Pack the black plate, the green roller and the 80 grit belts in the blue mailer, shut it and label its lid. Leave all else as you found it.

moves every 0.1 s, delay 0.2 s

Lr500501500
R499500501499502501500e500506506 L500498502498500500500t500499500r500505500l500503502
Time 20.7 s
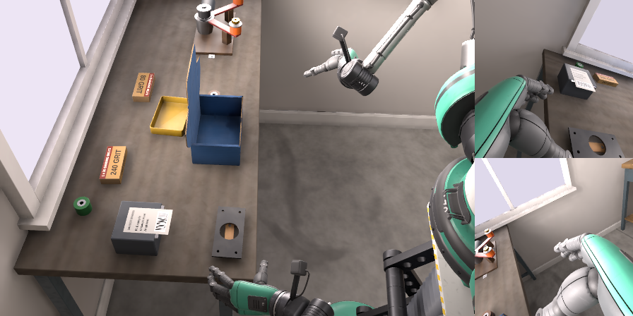C548 R557680494444561556571500570096t515488623i521606624m504606625r487607622l472604602e621598475 L503728372481551584598504520096t515512623i521394624m504394625r487393622l472396602e604717286

R498502503498506504500e499511510 L499496506496501500500t500494502i500503501m500502500
R503504503497510506500 L498494511494502499500t500498501m500503500r500502500l500501501
R510505502496513508500 L498492515491503499500t500494501i500501500m500501500r500501500l500501500
R511504501495514509500 L497490517489503499500t500489502i500504501m500502500
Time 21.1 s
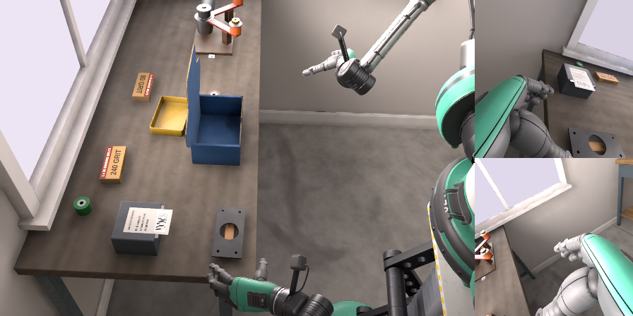C548 R558681494446560560577505564096t515488623i521606624m504606625r487607622l472604602e621602478 L502726374482556581598504518096t515509624i521397625m504395625r487398622l472398604e601718288

R510504501495515509500 L498490517489503499500t500498501i500502501m500501500
R509505502495515510500 L498490517489502499500t500503499i500501500m500502500
R508505503495515510500 L497490517490502499500t500506499
R508504503495515509500 L497490517490503499500
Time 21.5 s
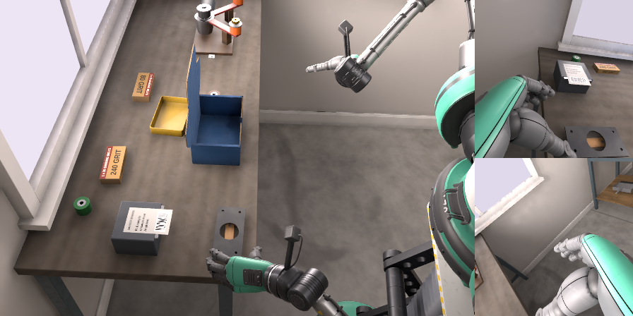C548 R562683495452557567587521545096t515488623i521606624m504606625r487607622l472604602e622605481 L501723381486568572599506514091t515505625i521399626m504397625r488398622l473402606e592718294

R508505502495515509500 L497491517489503499500m500501500
R507505502495515509500 L497491517489503499500
R508505503495515509500 L498490517489503499500
R508504503495515509500 L498490518490503499500
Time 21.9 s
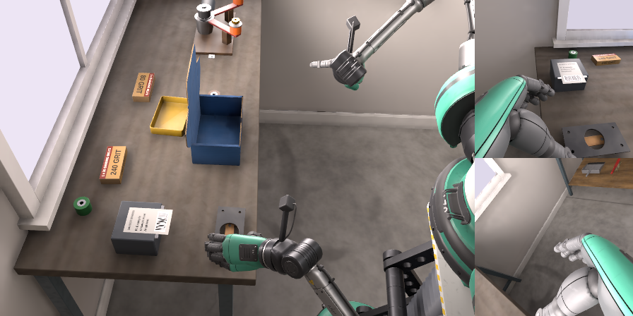C548 R566685497460556573591536522096t515488623i521606624m504606625r487607622l472604602e625609484 L500719388490579560599506509094t515508624i521399625m504398625r488398622l473402606e582716302

R508504503495514510500 L498490518490503499500e473488515
R508505503495514510500 L498490517489503499500e469483511
R507504503495515509500 L497491517489503499500e468480510
R507504503495515509500 L497491517490503499500e470478511
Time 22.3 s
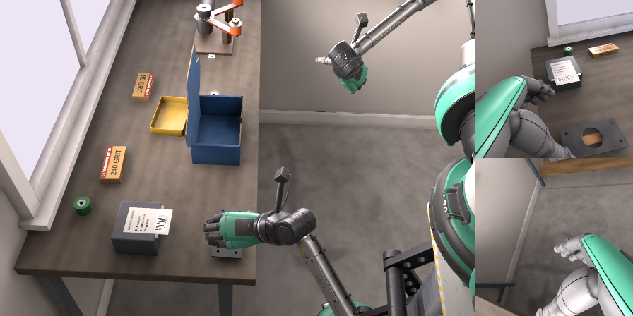C548 R570687498469556577586550499096t515488623i521606624m504606625r487607622l472604602e630613486 L499715396494588547600505503094t515508624i521399625m504398625r488398622l473402606e570711309

R508505502495515509500 L497491517490503499500e471477513
R508504503495515509500 L498490517489503499500e473475515
R508504503495515509500 L498491517489503499500e477476519
R508504503495515510500 L497490517490502499500e483479523
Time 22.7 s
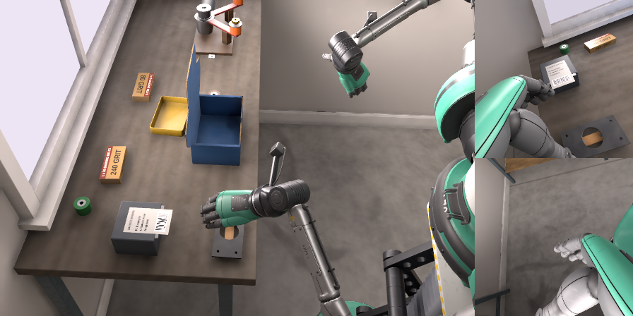C548 R574690500480559578574562473096t515488623i521606624m504606625r487607622l472604602e634615487 L498711403498595530600503498094t515508624i521399625m504398625r488398622l473402606e558701314

R508504503495515510500e516504499 L498491518490503499500
R508503504495515509500 L498491518490503499500
R507504503494514509500 L498491518490503499500
R507504503495514509500 L499493513492502499500
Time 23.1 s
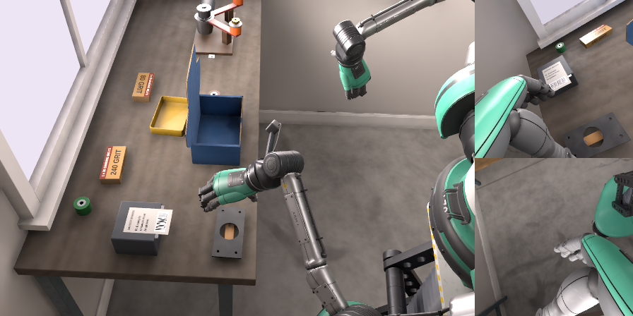C548 R577691501488562578558568455096t515488623i521606624m504606625r487607622l472604602e641616487 L497708410500599517600501494094t515508624i521399625m504398625r488398622l473402606e551692325

R508504503495515509500
R506502502496511507500
hold
R501500500
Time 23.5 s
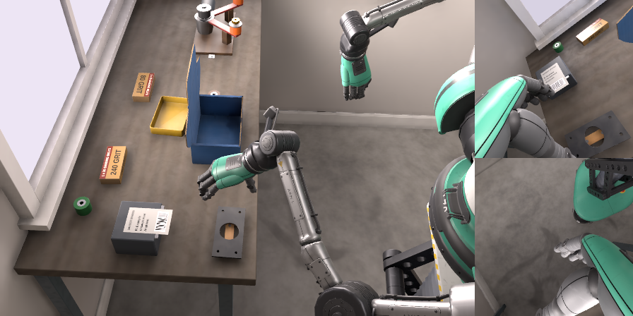C548 R580693502496566575538570440096t515488623i521606624m504606625r487607622l472604602e646615484 L497707413501599510600499492094t515508624i521399625m504398625r488398622l473402606e550689330

R500500500500500500500
hold
hold
R500500500 L500500500
